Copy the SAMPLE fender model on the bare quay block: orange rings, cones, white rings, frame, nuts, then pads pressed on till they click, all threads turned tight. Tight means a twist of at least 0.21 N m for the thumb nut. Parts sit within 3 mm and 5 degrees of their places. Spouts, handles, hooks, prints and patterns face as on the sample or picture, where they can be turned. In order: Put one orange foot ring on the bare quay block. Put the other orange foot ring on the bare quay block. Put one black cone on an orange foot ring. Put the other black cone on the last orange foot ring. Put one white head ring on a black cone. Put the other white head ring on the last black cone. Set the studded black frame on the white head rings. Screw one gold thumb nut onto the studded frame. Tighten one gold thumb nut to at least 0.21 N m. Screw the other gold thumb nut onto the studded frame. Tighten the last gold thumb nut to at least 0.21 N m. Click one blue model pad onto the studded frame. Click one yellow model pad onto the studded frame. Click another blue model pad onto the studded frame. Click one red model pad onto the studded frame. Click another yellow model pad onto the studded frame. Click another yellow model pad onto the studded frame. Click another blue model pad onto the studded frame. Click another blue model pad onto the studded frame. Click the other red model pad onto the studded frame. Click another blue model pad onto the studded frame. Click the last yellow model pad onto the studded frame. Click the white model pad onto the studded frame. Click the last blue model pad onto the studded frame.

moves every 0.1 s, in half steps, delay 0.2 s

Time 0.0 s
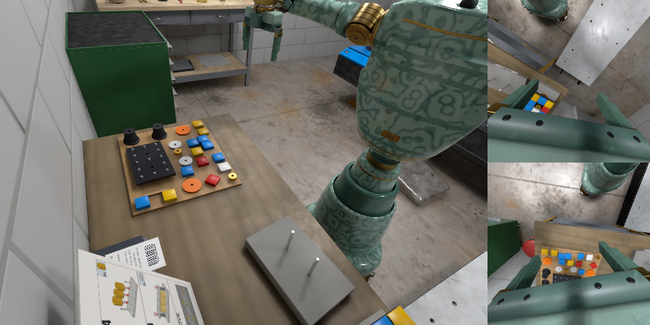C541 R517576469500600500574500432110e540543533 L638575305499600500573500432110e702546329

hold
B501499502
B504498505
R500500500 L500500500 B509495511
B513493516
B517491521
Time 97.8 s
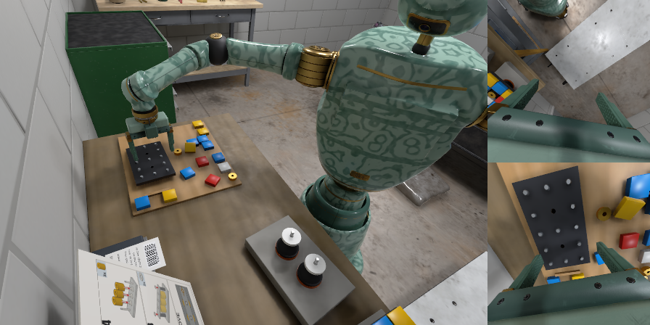C541 R432639414502600495589500546102e482572466 L652595287500600499592500460110e707566327

R485502510
hold
hold
hold
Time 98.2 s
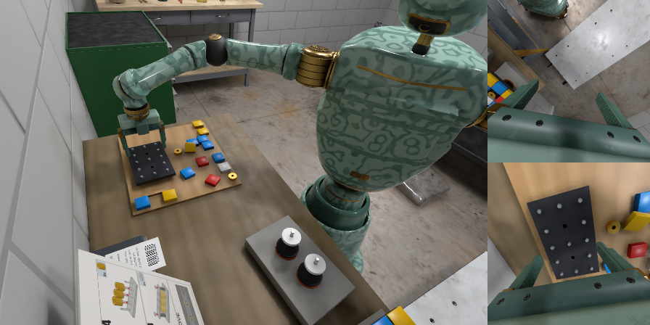C541 R429640416502600495589500546102e482572464 L652595287500600500592500460110e707566327

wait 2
R500500498
hold
R502500498
hold
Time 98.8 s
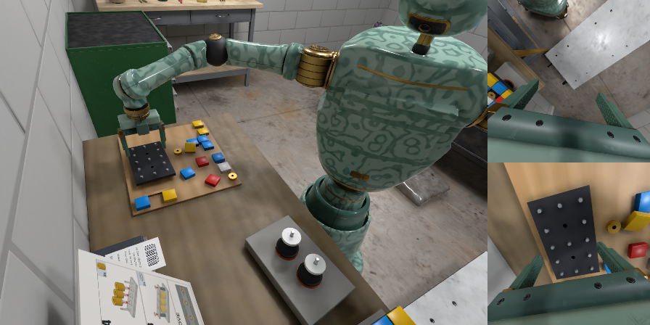C541 R429640415502600496589501546102e482572464 L652595287500600499592500460110e707566327

R500498500
R500500502
R500510502
R502522502
R502532502
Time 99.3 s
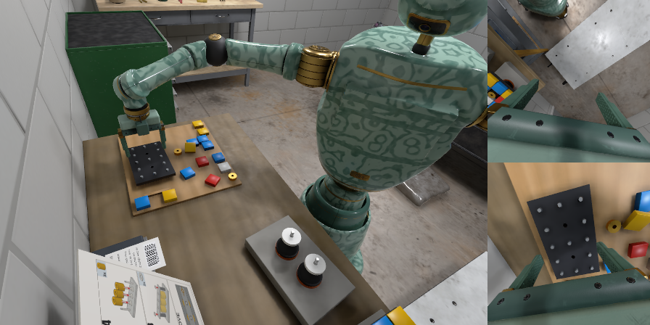C541 R429641415502600495589501546102e482572464 L652595287500600499592500460110e707566327

R502540504
R502534502
R502524502
R500512502
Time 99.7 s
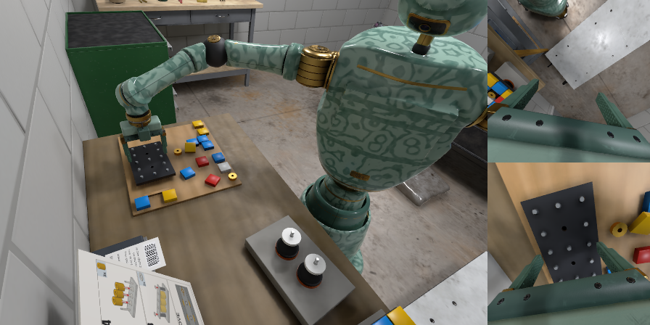C541 R430648416502600496589500546102e481573463 L652595287500600500592500460110e707566327

hold
hold
R500500500500502500460
R500500500500502500460
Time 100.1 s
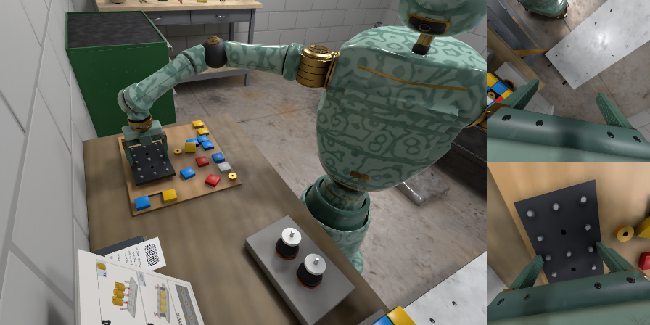C541 R430650416502600496589500546102e481574462 L652595287500600499592500460110e707566327

R502500500500500500460
R500500500500500500490
R500500500500500500490
R500500500500500500490
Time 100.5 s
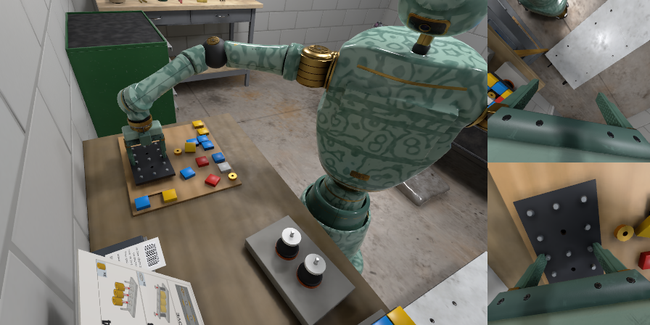C541 R430650416502600495589500546089e481574462 L652595287500600499592500460110e707566327

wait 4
R502484500
R502466498
R511446489
R525436479
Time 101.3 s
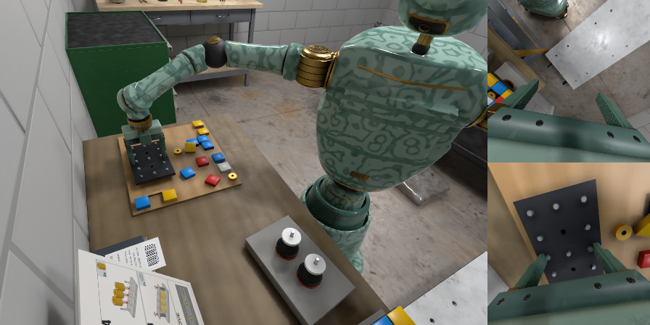C541 R430646415502600496589500546089e481573463 L652595287500600500592500460110e707566327

R543442457500498502500
R562458435
R571470424500498500500
R575478422500496498500
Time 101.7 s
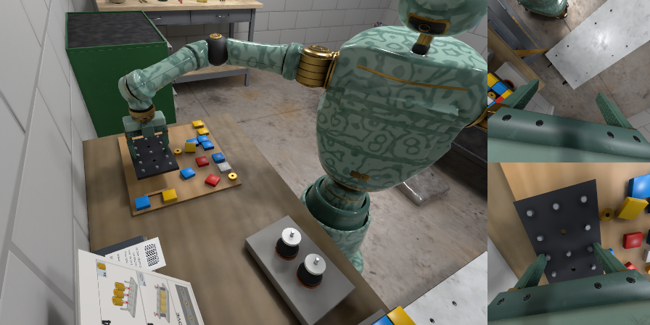C541 R438636406501600496589501546089e482572465 L652595287500600499592500460110e707566327

R575480422500496498500
R575482424502496500500
R575482424e490488451
R575482422e492484447
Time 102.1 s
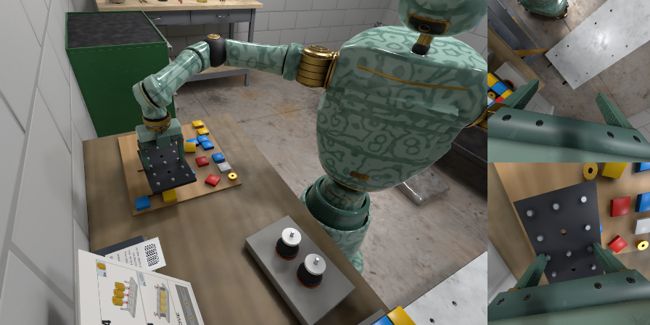C541 R456632388501600497587501549089e480571458 L652595287500600499592500460110e707566327

R573482422500498500500
R575484424502496500500
R575482424
R575482424500496500500
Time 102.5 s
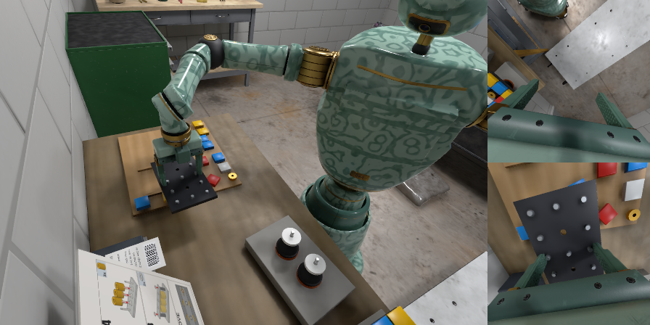C541 R472629370501600498587501550089e479568445 L652595287500600499592500460110e707566327

R573482424500496500500
R573482424500496500500
R573480424
R575480424500498500500e523480418
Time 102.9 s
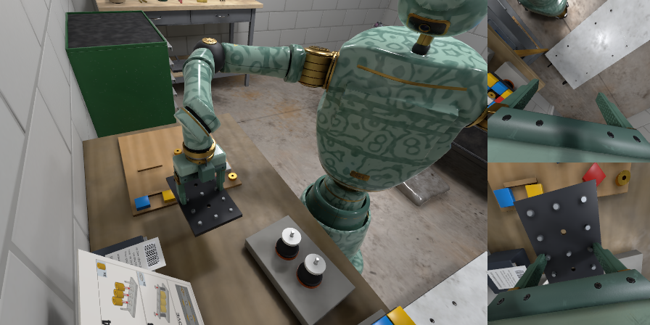C541 R487626354501600498585500552089e480565428 L652595287500600499592500460110e707566327

R575482424500496500500e532476411
R573482424
R573482424500498500500
R573484426502498502500
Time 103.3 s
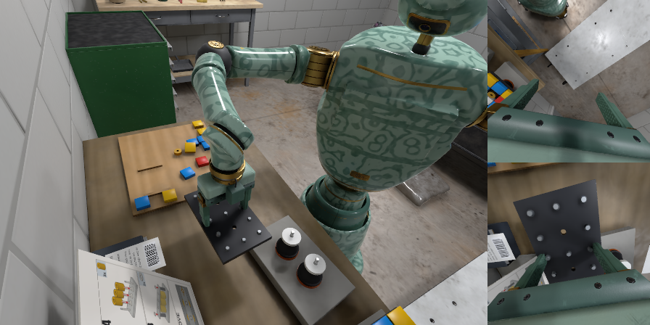C541 R503623337500600499585500553089e487561409 L652595287500600499592500460110e707566327

R575484424500496502500
R573486426
R566492435500498500500
R555500444
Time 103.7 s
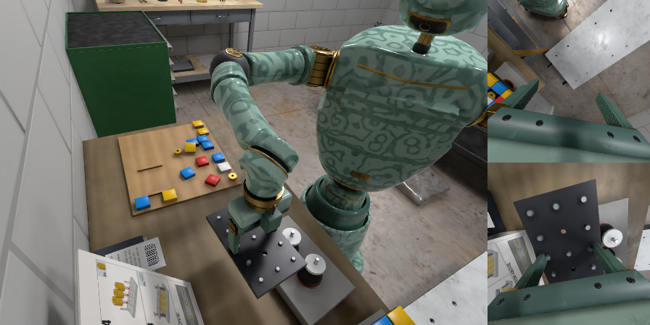C541 R516620322500600500583500555089e499560392 L652595287500600500592500460110e707566327

R537510462
R518514480
R505510494
hold
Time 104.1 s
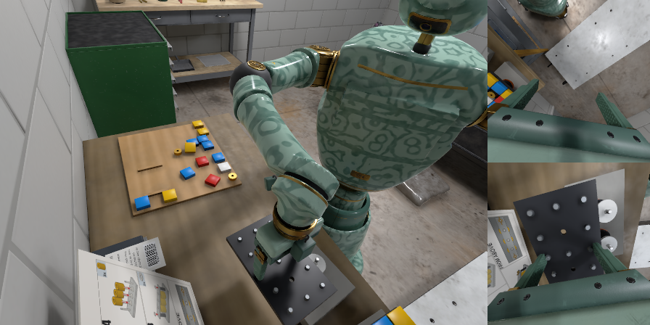C541 R525623313500600500583500555089e508562382 L652595287500600500592500460110e707566327

hold
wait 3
R500496502
R500494504
hold
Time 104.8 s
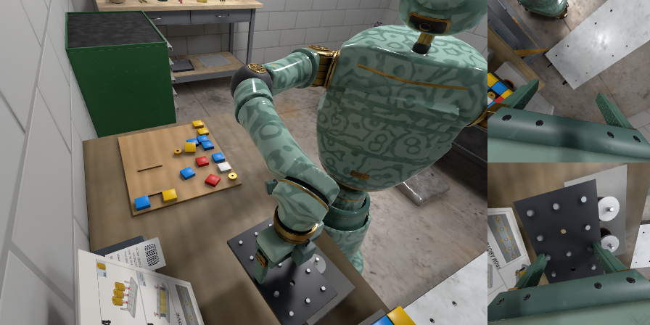C541 R525623313500600500583500555089e508562382 L652595287500600500592500460110e707566327

hold
hold
R513498514
R525498525
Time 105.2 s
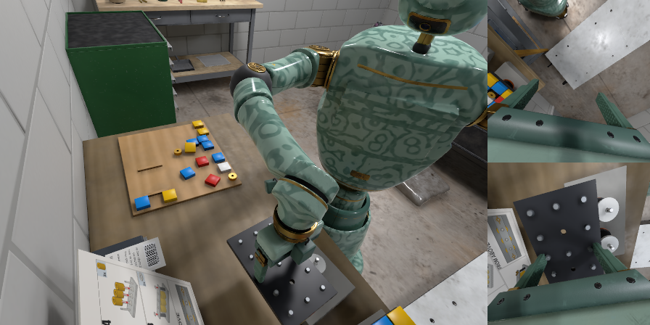C541 R525623313500600500583500555089e508562383 L652595287500600500592500460110e707566327

R536498536
R543498543
R549498546
R549500546e491484511
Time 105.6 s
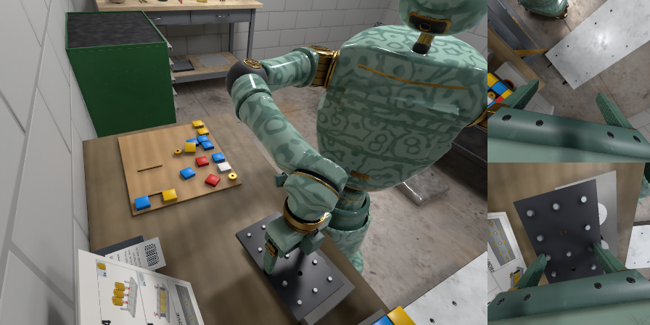C541 R532623320499600500583501555089e504560386 L652595287500600500592500460110e707566327

R544502541e495484507
R534506534
R520510520
R509514509
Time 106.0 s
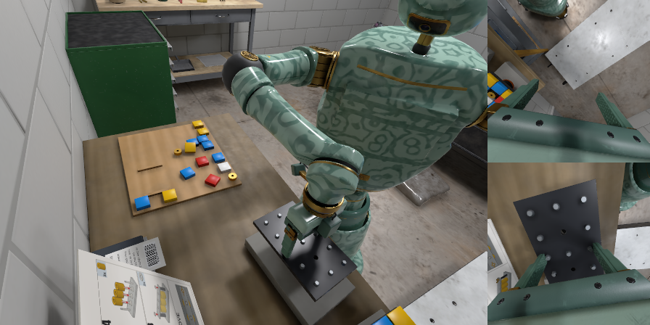C541 R542625329500600500583500556089e503558388 L652595287500600500592500460110e707566327

R502516502
R500516500
R500518500
R500518502
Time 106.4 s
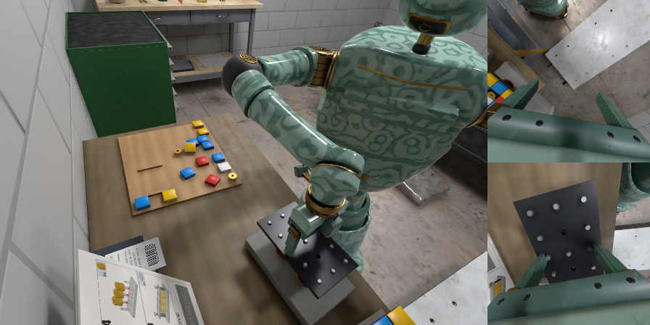C541 R542629329500600500583500556089e503560387 L652595287500600500592500460110e707566327

R500510502
hold
hold
R497504506
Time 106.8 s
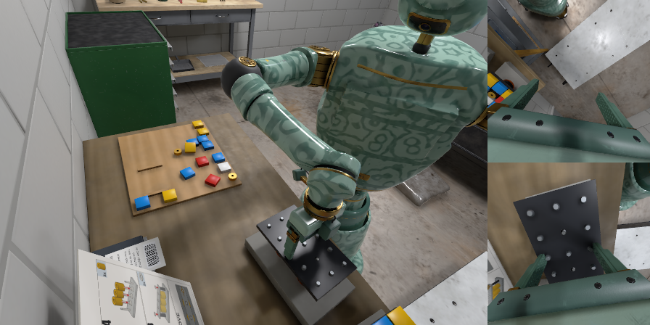C541 R542630329501600499583500555089e502561388 L652595287500600499592500460110e707566327

R497502506
R500500502
R502500498
R498500498
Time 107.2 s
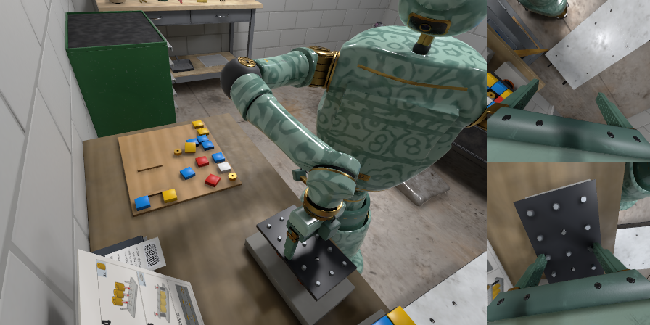C541 R542630329501600499583500555089e502561388 L652595287500600500592500460110e707566327

R496502500
R498502504
R501502506
hold
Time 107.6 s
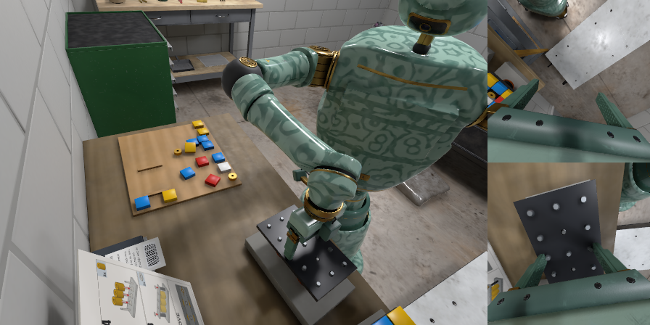C541 R542630329500600499583500556089e502561387 L652595287500600499592500460110e707566327

R500500502
hold
R498496502
hold
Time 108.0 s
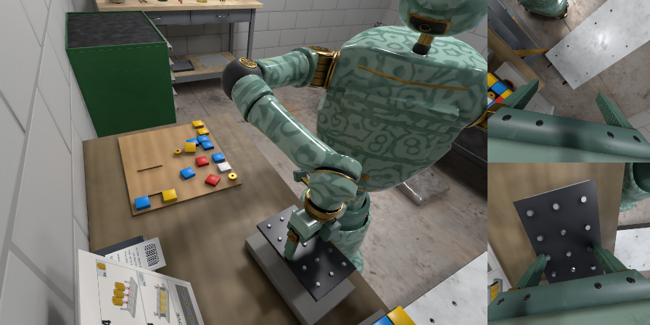C541 R542630329500600500583500555089e503561387 L652595287500600500592500460110e707566327

hold
R498502502
R498508502
R500508502
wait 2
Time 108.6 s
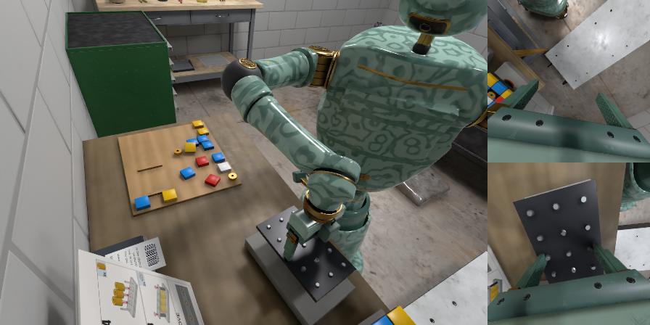C541 R542632329500600500583500556089e503562387 L652595287500600500592500460110e707566327

R498502502500500500511
hold
hold
R500502502
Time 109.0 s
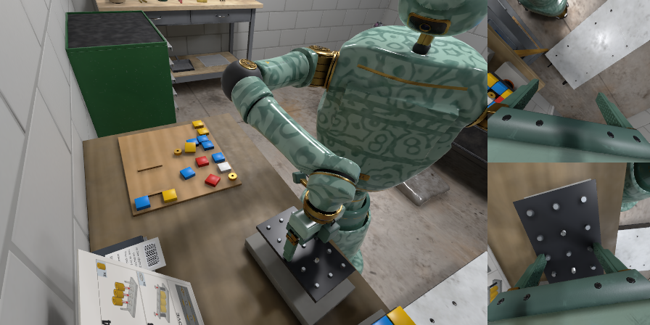C541 R542632329500600500583500556100e502562387 L652595287500600500592500460110e707566327

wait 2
R500486502
R497470506
R486452519500498500500
R468448537500492500500
R447462558500480500500
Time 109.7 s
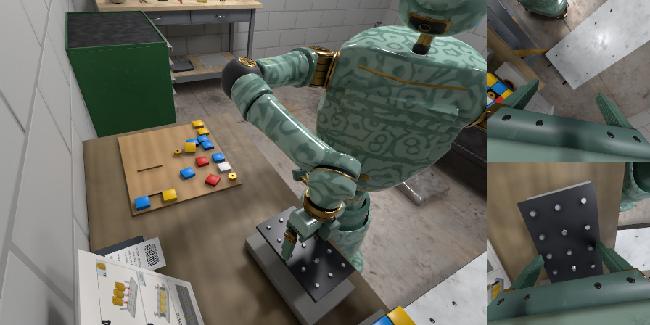C541 R542628330500600500583500556100e501559389 L652595287500600500592500460110e707566327

R431484575500468500460
R424500582502462500460
R424510584502458500460
R424516584502456500476
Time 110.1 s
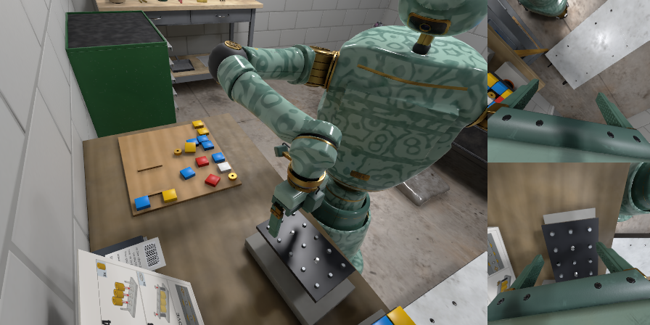C541 R530621343500600499572501569079e489558405 L652595287500600500592500460110e707566327

R424520584502456500500
R424520582500456502500
R424520582500458502500
R426520582502458500500
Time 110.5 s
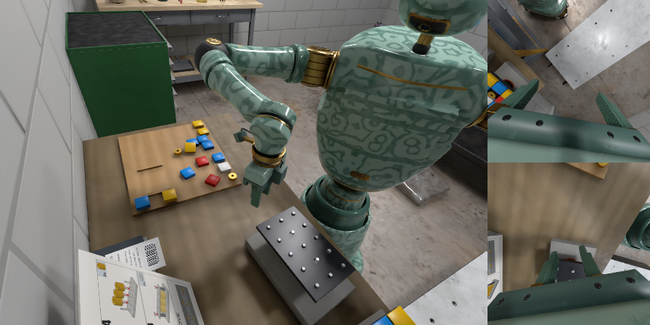C541 R512625363500600499543501590040e480565427 L652595287500600500592500460110e707566327

R426520582502456500500
R426520582502456500500
R424520582500458500500
R426520582500458500500
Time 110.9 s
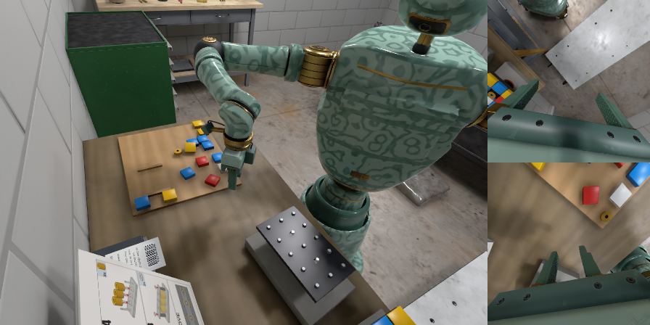C541 R496629380500600500513500599040e479570450 L652595287500600500592500460110e707566327

R426518580500458502500
R425518580500456502500
R426520580502456500500
R426520580502456500500e527510563 Le500502500
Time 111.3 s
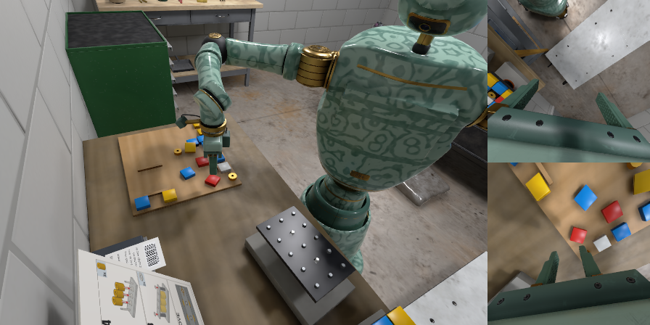C541 R480634398500600499481501598040e483572469 L652595287500600500592500460110e707566327

R426518580500458502500e526512557
R426518580500458502500e526512551
R428518580500462502500e524510541
R434518571500472500500
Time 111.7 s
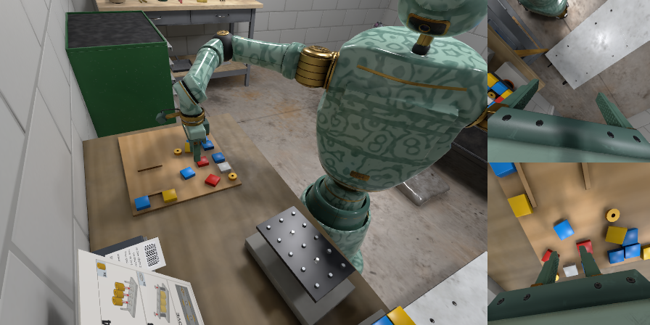C541 R464638415500600500452500588040e489574482 L652595287500600499592500460110e707566327

R445514562500482500500
R459510546
R473506529
R486502513
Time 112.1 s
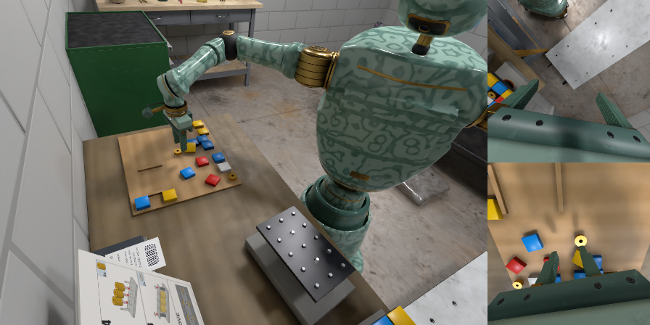C541 R452641429500600500439500580040e492575487 L652595287500600499592500460110e707566327

R498500504
hold
hold
hold
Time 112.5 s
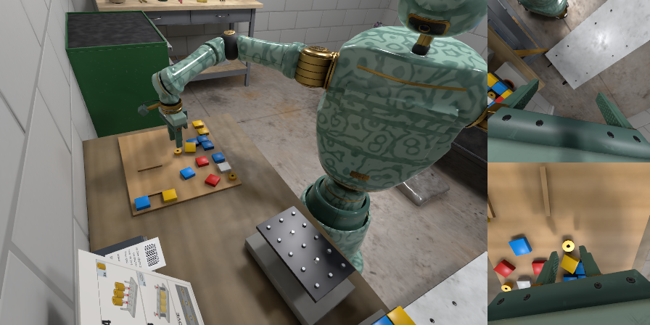C541 R450642430500600500439500580040e493575487 L652595287500600500592500460110e707566327

hold
hold
R500500498
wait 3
R504514502
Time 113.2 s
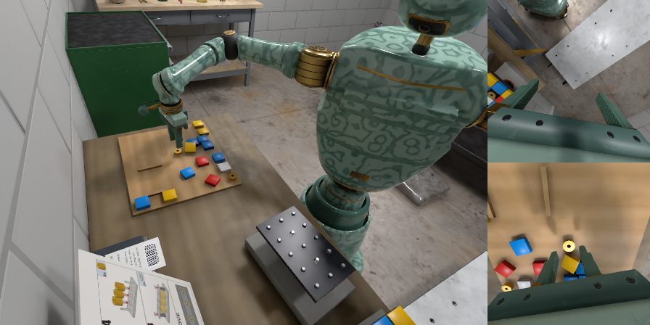C541 R450642430500600500440500580040e492575487 L652595287500600499592500460110e707566327

R506530503
R504538502
R502540500e496508496
R500536500
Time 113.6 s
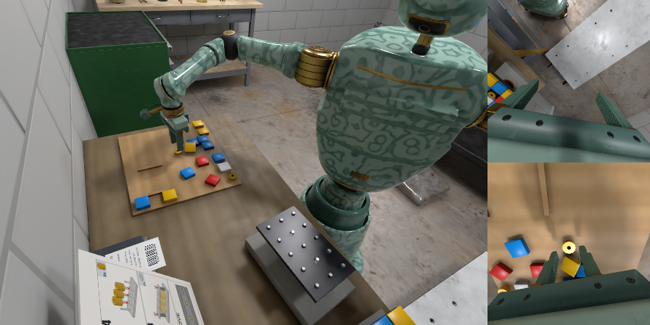C541 R451647430500600500439500580040e492575486 L652595287500600499592500460110e707566327

R500528500
R500514502
hold
hold
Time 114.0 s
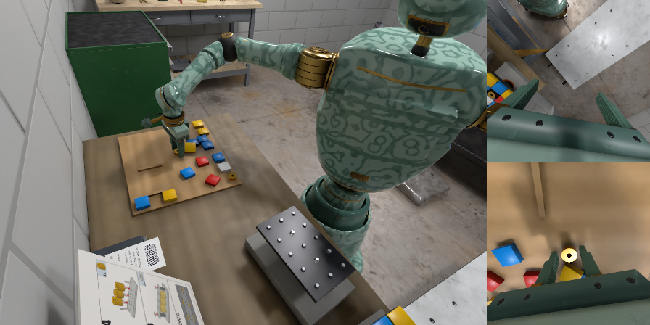C541 R451653430500600500439500580040e491576485 L652595287500600499592500460110e707567327

R502498500500500500460
hold
hold
hold
hold
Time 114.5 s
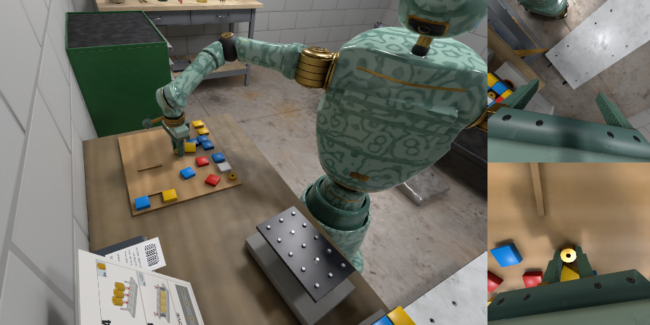C541 R451653430500600500439500580026e491576485 L652595287500600499592500460110e707567327

hold
R500484500
R502466500
R507446495500498500500
R516432484500494500500
R537434460500486500500
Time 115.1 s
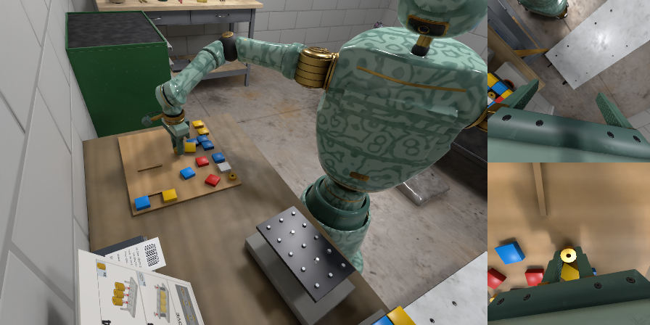C541 R452649430500600500439500580026e492575487 L652595287500600500592500460110e707567327

R555446440500476500500
R565460427502466500500
R569470421500458500500
R572478420500456498500
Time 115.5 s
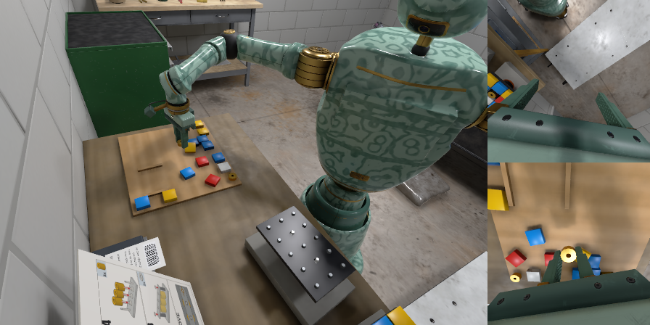C541 R462635418499600500427499568026e490573484 L652595287500600499592500460110e707567327

R574484420500456498500
R574486420500456500500
R572486420500456500500
R572486420500458498500e473490420
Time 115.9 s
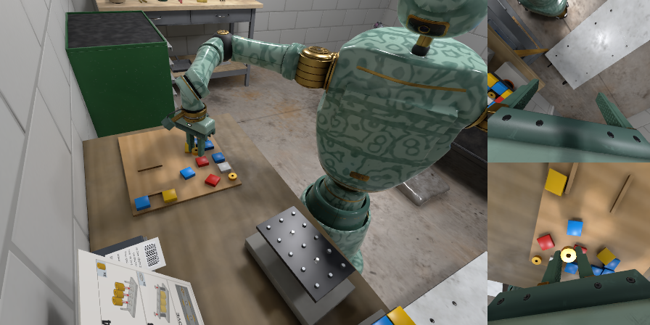C541 R475631403499600500410499544026e484572472 L652595287500600499592500460110e707567327

R572488420498458498500e475480415
R572486420498456500500e484482410
R572486420498456500500e489486404
R574488420500456500500
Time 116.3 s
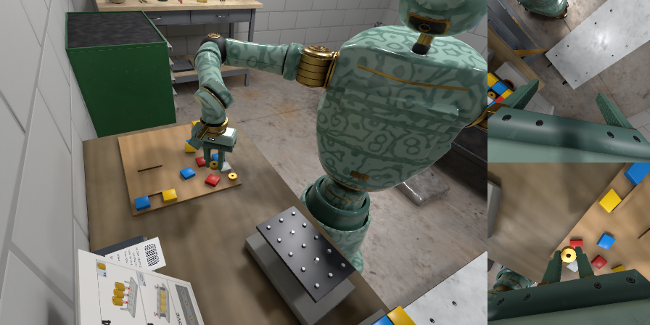C541 R491629385500600500401500514026e479569453 L652595287500600499592500460110e707566327

R572486420500458500500
R572486420498458500500
R572486420498456500500
R572486420498456498500
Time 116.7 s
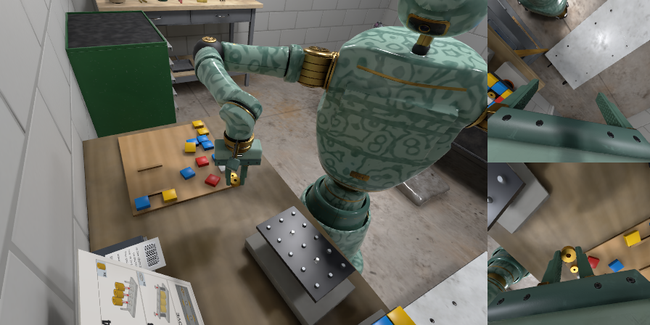C541 R506626367499600501402500481026e480567431 L652595287500600499592500460110e707566327

R572486420500458498500
R572488420498458500500
R574486420498456500500e547492407
R572488420498458500500
